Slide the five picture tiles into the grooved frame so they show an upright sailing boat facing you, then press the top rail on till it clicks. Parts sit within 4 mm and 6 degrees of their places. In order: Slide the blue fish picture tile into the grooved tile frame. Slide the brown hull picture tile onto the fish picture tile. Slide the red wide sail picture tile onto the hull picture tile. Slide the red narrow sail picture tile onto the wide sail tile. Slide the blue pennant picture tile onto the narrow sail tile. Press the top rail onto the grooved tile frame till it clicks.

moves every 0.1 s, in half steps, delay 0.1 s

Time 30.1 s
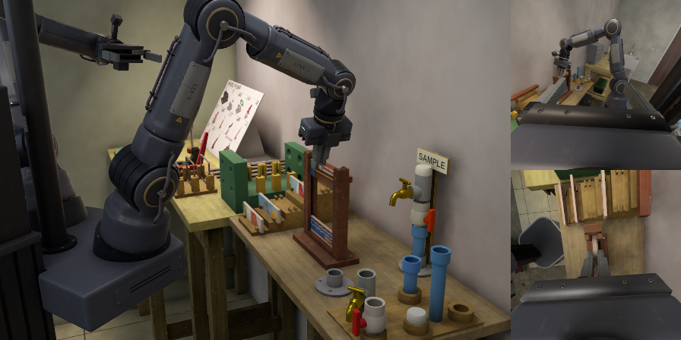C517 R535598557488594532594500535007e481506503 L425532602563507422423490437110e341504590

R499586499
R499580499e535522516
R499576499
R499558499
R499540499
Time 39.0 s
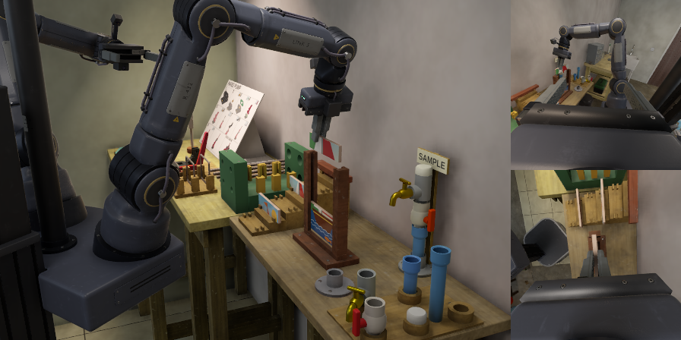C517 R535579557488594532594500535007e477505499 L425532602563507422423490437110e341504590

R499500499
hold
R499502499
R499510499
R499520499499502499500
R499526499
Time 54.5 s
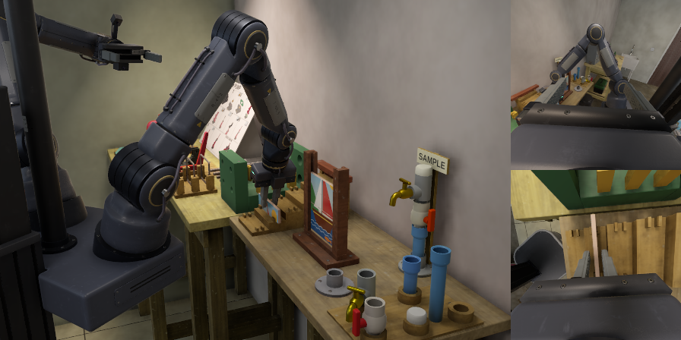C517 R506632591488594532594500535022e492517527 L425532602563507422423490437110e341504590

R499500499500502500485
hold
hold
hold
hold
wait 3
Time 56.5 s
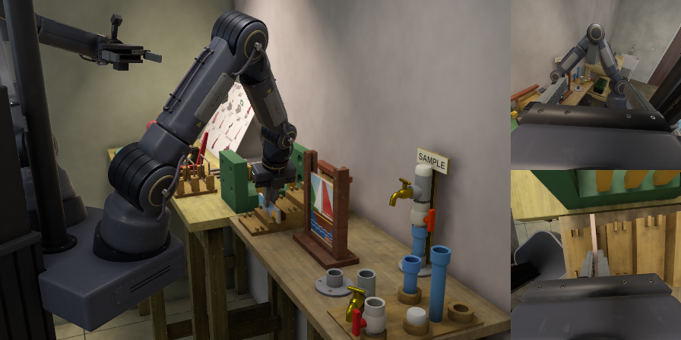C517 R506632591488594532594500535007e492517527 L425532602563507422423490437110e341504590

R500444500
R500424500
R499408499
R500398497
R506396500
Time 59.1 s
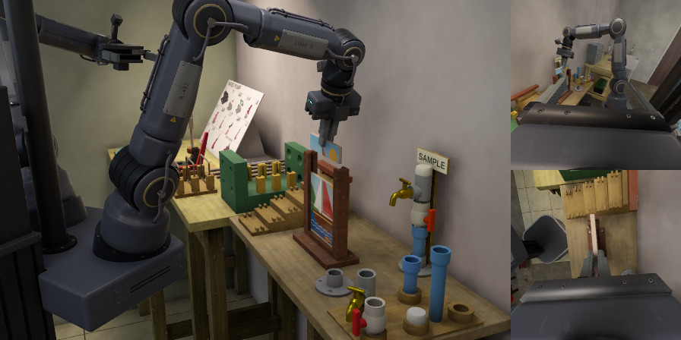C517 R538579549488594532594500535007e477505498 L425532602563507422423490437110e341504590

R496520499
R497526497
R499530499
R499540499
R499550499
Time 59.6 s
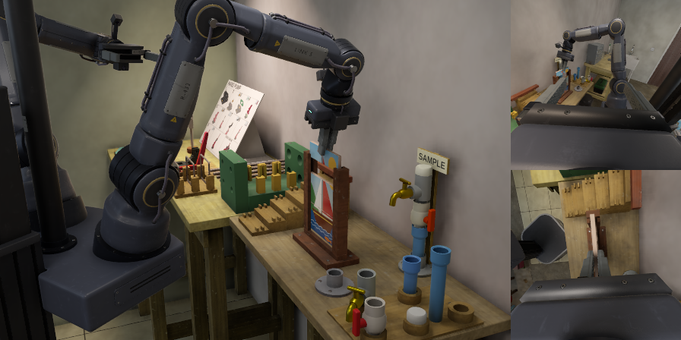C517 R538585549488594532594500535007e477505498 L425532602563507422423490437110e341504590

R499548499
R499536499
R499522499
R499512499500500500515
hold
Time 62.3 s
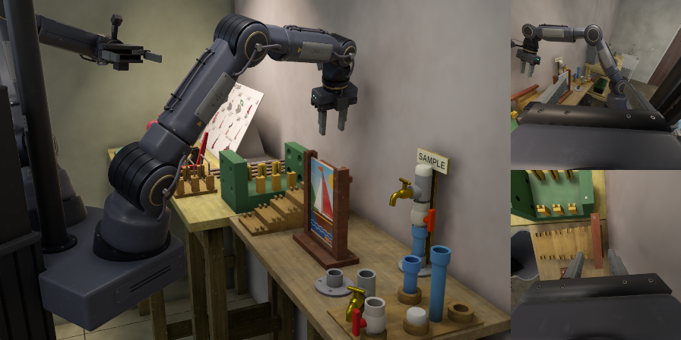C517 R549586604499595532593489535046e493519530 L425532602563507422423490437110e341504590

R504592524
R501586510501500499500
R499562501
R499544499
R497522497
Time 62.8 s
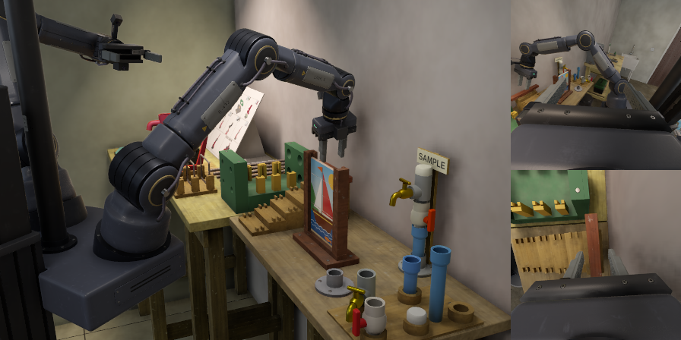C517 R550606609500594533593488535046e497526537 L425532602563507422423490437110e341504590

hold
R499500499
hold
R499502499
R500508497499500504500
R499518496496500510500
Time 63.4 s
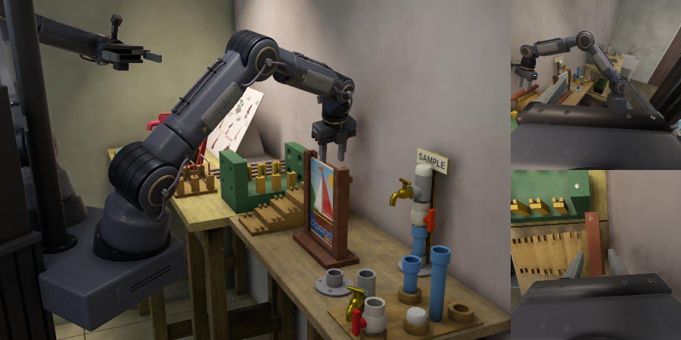C517 R550608609500594533593488535046e498527537 L425532602563507422423490437110e341504590

R500526497497500511500
R499532499496500510500
R499532496
R499530499
R497520497
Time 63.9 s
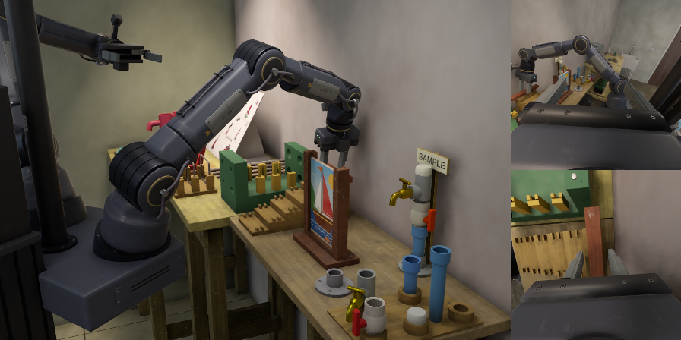C517 R551614609493595530594496535046e501533540 L425532602563507422423490437110e341504590

hold
hold
R499500499501500501460
R499500499501500501460
R500500497500500500460
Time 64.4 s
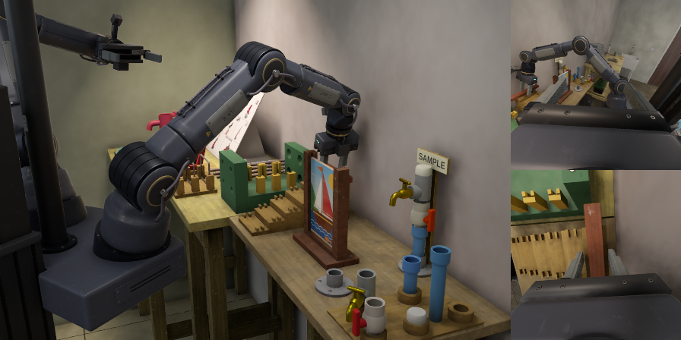C517 R550617609492595530594497535046e502533540 L425532602563507422423490437110e341504590

R499500499500500500464
hold
hold
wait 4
R499486499
R497468497
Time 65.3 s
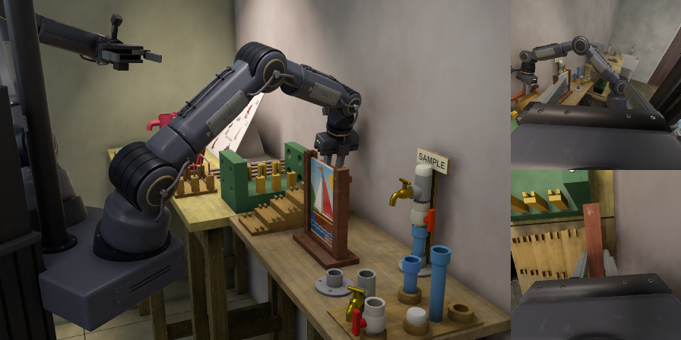C517 R550617608492595530594497535026e502533540 L425532602563507422423490437110e341504590

R490446496
R479430490
R467416487
R459410482
R455406475
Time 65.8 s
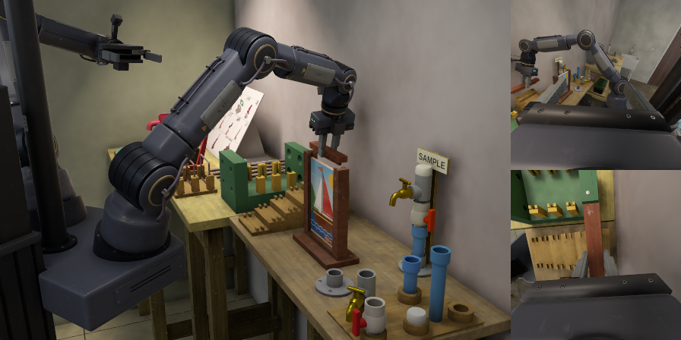C517 R546599607492595530594497535026e497526536 L425532602563507422423490437110e341504590

R456414462
R463426441
R472440421
R482462408499500501500
R490480400
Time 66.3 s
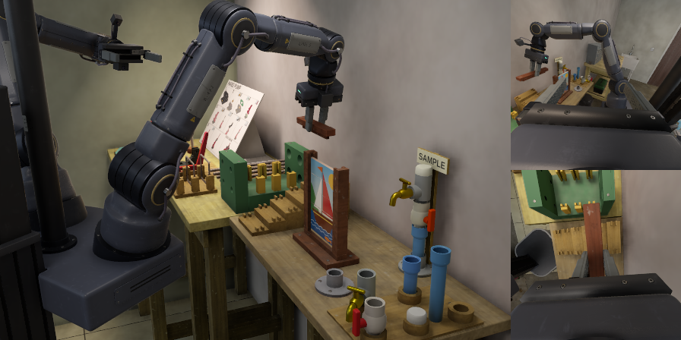C517 R536579592492595531594496535026e486512522 L425532602563507422423490437110e341504590

R496492394499500504500
R500498390
R501502391
R501504397499500501500
R504512408
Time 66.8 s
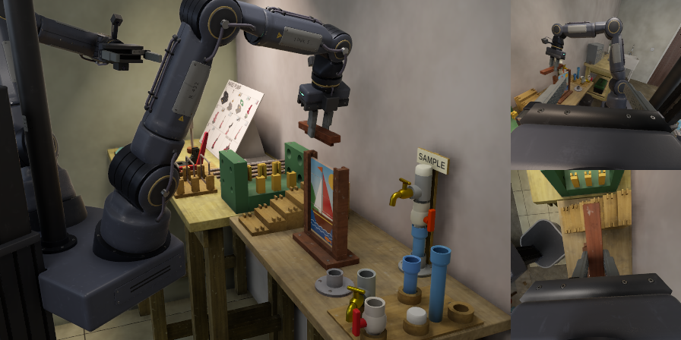C517 R536578565491595530594498535026e480506505 L425532602563507422423490437110e341504590

R506520424499500501500
R507524445499500501500
R506522463
R504514482
hold
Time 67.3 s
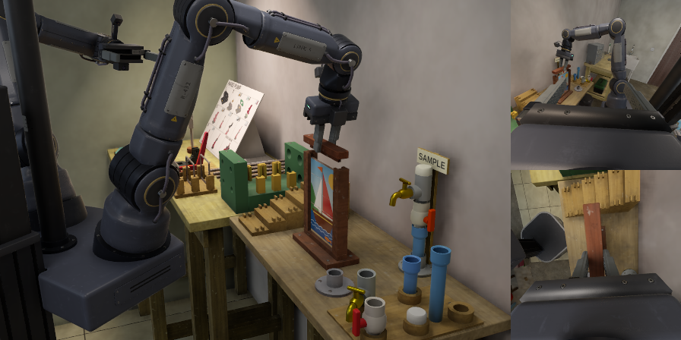C517 R538583549489595529594500535026e477505499 L425532602563507422423490437110e341504590

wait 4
R497500500
hold
hold
hold
R497510497
R497520497
R499526499
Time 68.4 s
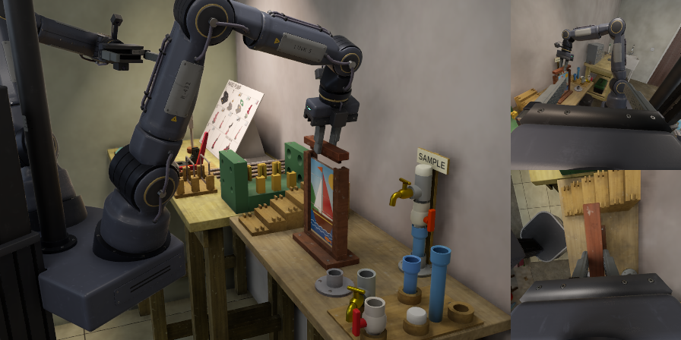C517 R538583549489595529594500535026e477505499 L425532602563507422423490437110e341504590

R499526499
R497526500
R497524500
R496530499
R496538499
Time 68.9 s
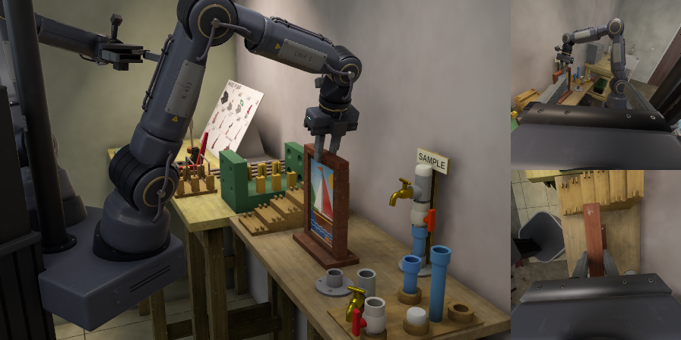C517 R538588549490595529594499535026e478505500 L425532602563507422423490437110e341504590

hold
hold
R497526497
R497516497
R497504497
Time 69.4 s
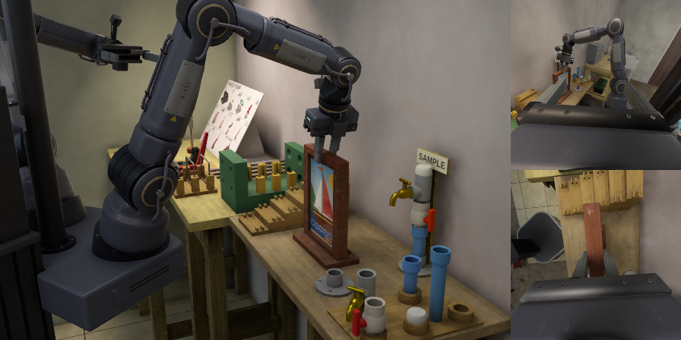C517 R538588549490595530594499535026e479505500 L424532602563507422423490437110e341504590

R496494499
R496492499
hold
hold
hold
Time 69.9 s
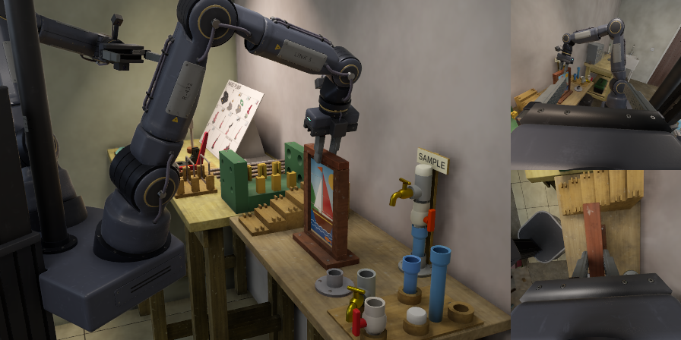C517 R538588549490595530594499535026e478505499 L425532602563507422423490437110e341504590

R496494499
R496496499499500501529
hold
hold
hold
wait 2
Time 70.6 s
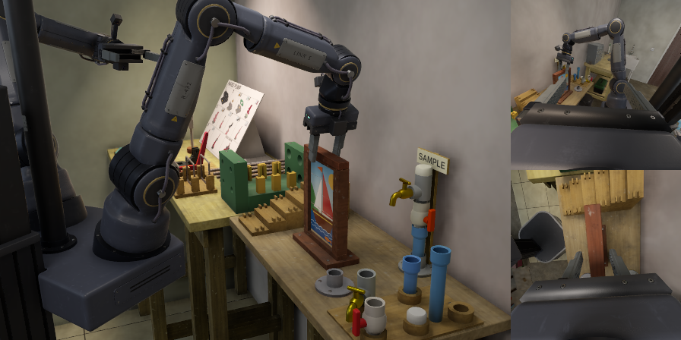C517 R537587549490595529594500535055e478505499 L425532602563507422423490437110e341504590

R500502497
R499488499
R497470497
R492446492501500499500
R483432480501500496500
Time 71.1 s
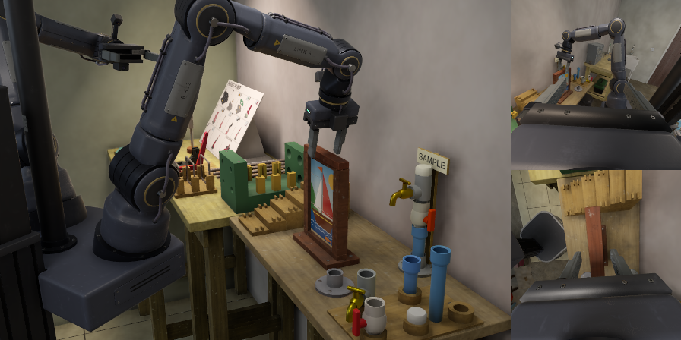C517 R537583549489595529594500535055e477505499 L425532602563507422423490437110e341504590

R466438458504500487500
R449458438507500482500
R442468431508500480500
R446474435506500483500
R460482452504500487500
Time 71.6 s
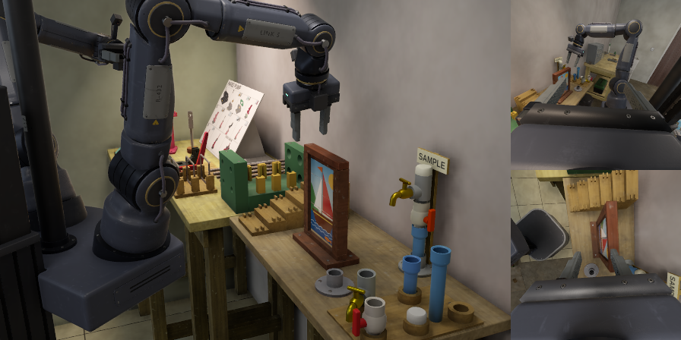C517 R527570536502594534593486534055e460502482 L425532602563507422423490437110e341504590

R475490466503500492500
R486496483
R494500494
R499502499
hold
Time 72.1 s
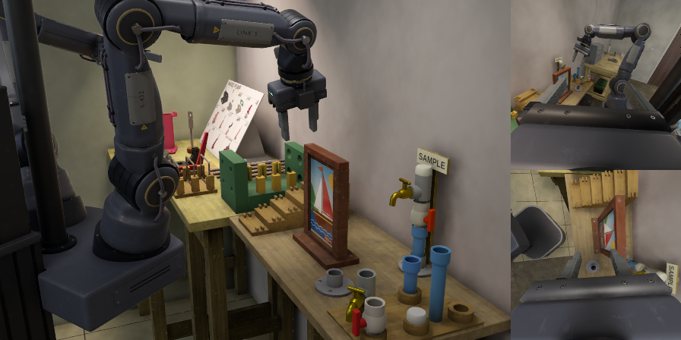C517 R522568530507593536592480534055e450503472 L425532602563507422423490437110e341504590

hold
R499502499
hold
hold
hold
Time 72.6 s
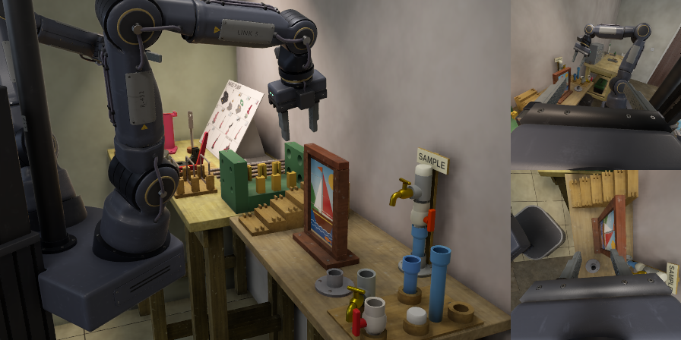C517 R522568530507593536592480534055e450503473 L425532602563507422423490437110e341504590

R499502499
hold
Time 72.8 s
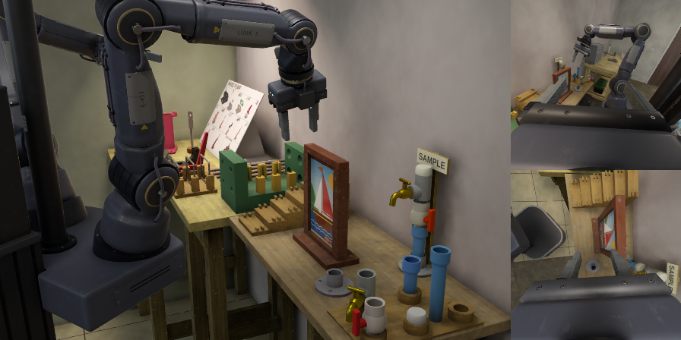C517 R522568530507593536592480534055e450503473 L425532602563507422423490437110e341504590

hold
hold
hold
R499502499
done
